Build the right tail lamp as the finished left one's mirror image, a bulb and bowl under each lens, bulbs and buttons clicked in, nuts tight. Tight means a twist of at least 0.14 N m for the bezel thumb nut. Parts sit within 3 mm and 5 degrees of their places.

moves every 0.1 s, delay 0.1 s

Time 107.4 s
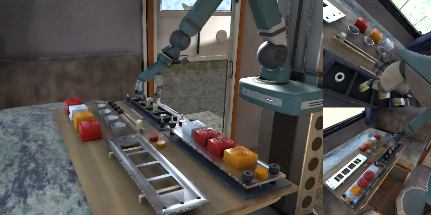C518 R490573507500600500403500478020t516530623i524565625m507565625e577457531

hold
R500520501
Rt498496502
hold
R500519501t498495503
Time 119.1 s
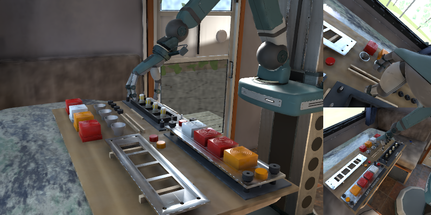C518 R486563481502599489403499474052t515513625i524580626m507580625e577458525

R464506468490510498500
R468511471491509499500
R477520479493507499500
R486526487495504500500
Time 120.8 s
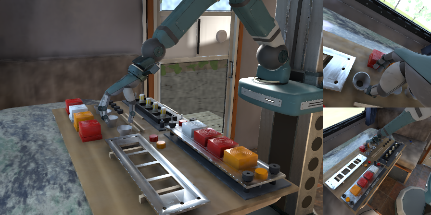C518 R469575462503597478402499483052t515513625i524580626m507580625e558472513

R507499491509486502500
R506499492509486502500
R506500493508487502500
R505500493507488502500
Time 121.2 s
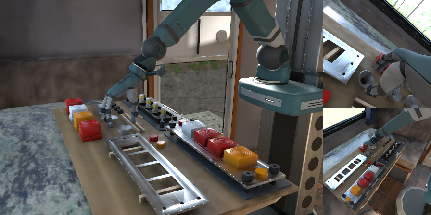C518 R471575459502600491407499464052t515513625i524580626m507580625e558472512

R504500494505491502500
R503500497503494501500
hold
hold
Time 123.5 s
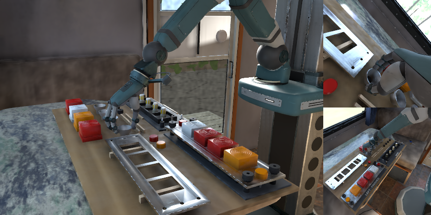C518 R473580457500600500413500451041t515518625i524575626m507575625e557474510

Rt500504499i500498499m500499499
Rt500507498m500499499
Ri500497500
Rt500506499
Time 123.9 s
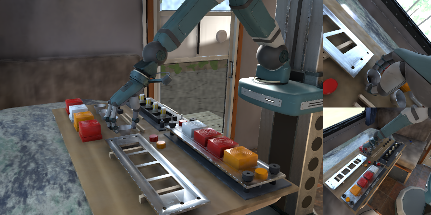C518 R473580457500600500413500451040t515518624i524574625m507573625e557474510

hold
hold
R500492500
R500484501
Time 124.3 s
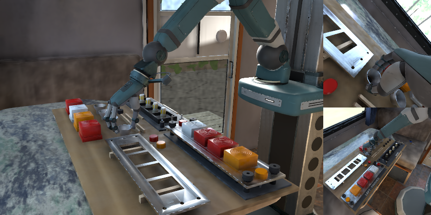C518 R473580457500600500413500451040t515519624i524574625m507574625e557474510

R502475503
R506471507
R515476518500502500500
R525485530500503500500
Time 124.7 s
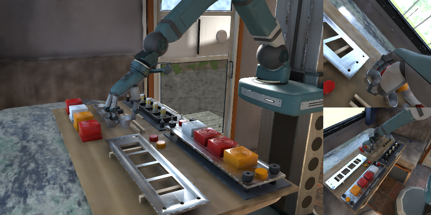C518 R474571459500600500413500451040t515519624i524574625m507574625e561470512

R531493538500504500500
R533498540500504499500
R534500541501504499500
R534500541501505499500
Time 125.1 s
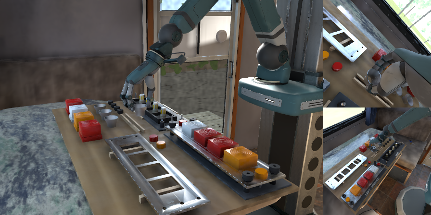C518 R485567472500600499410499456040t515519624i524574625m507574625e572461520

R532500539500505500500
R528501535500505500500
R520501527501504499500
R513500518t501505500m500497499
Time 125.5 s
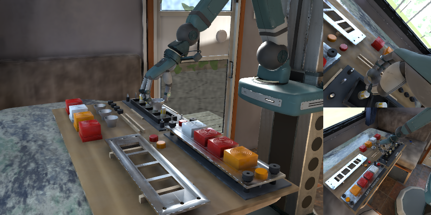C518 R498567488499600499408499462040t515519624i524574625m507574625e584455528

R506500509
R502500504
hold
hold
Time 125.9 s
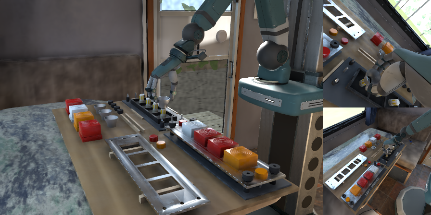C518 R502567493500600500407500464040t516519624i524574625m507574625e587454530

hold
R499501500
R499504499
R500507500
R500510500
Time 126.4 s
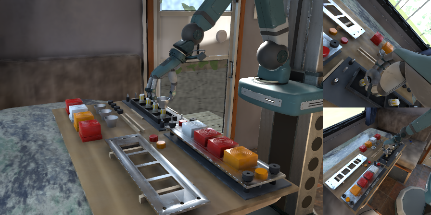C518 R502568493500600500407500463040t516519625i524574625m507574625e587454530

R500512500
R500513500
R500512500
R500511500
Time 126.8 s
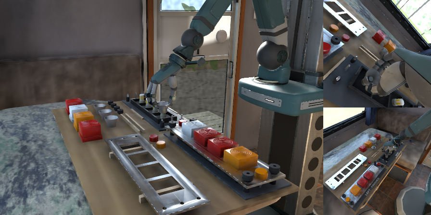C518 R502572493500600500407501463040t516519625i524574625m507574625e583455529

R500510500
R500508500
R501506500
R500504500
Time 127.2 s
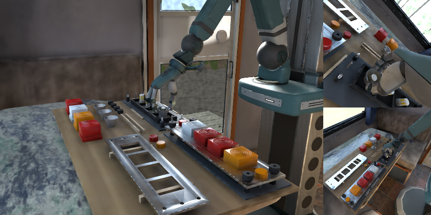C518 R502576493500600500407501463040t516519625i524574625m507574625e580456527

hold
hold
hold
Rt500503500i500498500m500499500
Rt500499500i500499500m500499500
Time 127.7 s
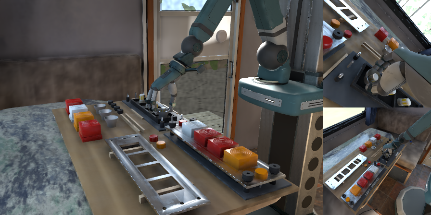C518 R502577493500600500407500463040t516519625i524574625m507574625e579457527

Rt500498500i500502500m500502500
Rt500496500i500505500m500505500
Rt500495500i500507500m500507500
Rm500505500
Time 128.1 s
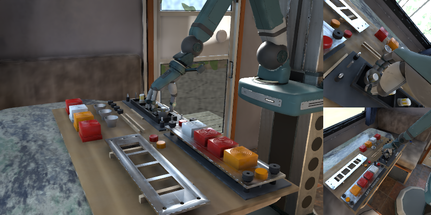C518 R502577493500600500407500463044t515517625i524575625m507575625e579457527

Rt500498500
hold
R500496500
R500487500
R497478499499501500500
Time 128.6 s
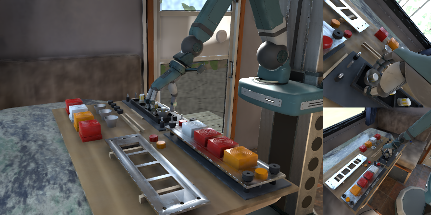C518 R502577493500600500407501463052t515513625i524581625m507580625e580456527

R490472498498503500500
R477474494497505500500
R463484490495508499500
R452493487494510498500
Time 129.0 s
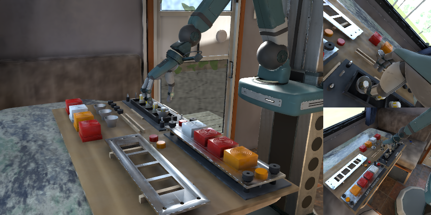C518 R497567491500600498406499467052t515513625i524581625m507580625e584455529

R446499486493511498500
R446501486493511499500
R447503486493510499500
R452508487493509500500
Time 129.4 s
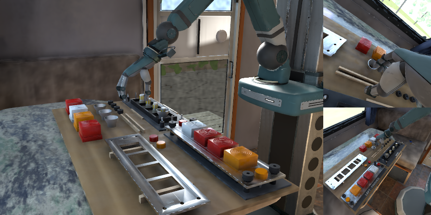C518 R480565486502599490402500479052t515513625i524581625m507580625e570461524

R460517490494508500500
R473522494496506500500
R486522497
R496516499
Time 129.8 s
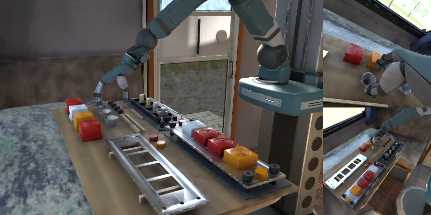C518 R460571480503598481400501492052t515513625i524581625m507580625e557470520

hold
hold
hold
R501501501
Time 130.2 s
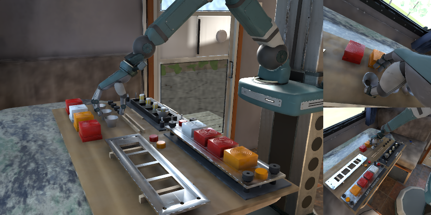C518 R459575480502598480400500493052t515513625i524581625m507580625e554472520

R501502501
R501503500
R500505500
R500508500
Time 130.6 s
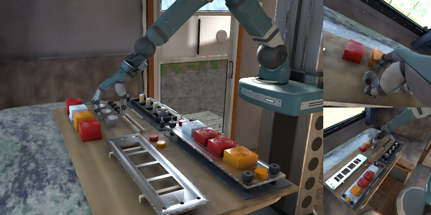C518 R460576480502598480400500493052t515513625i524581625m507580625e554472520

R500510500
R500508500
R500505500
hold
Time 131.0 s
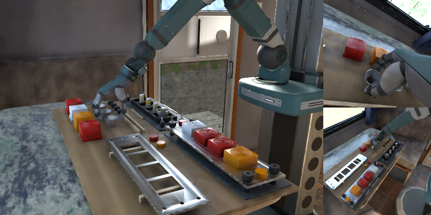C518 R460579480502598480400500493052t515513625i524581625m507580625e553474519

hold
Rt500506500i499495500m500495500
hold
Ri500495500m500495500
Rt500505500i500495500m500495500
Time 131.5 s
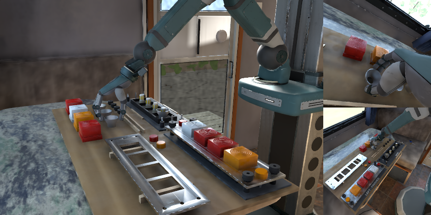C518 R460580480502598480400500493045t515517625i524577626m507577625e553474519

Rt500505500i500495500m500495500
Rt500500499i500498500m500498500
Rt500504499
Rt500506498i500498499
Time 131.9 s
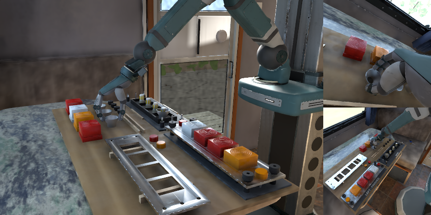C518 R460580480502598480400500493041t515518625i524574626m507574625e553474519

Rt500507499m499498499
Ri500497499
hold
hold
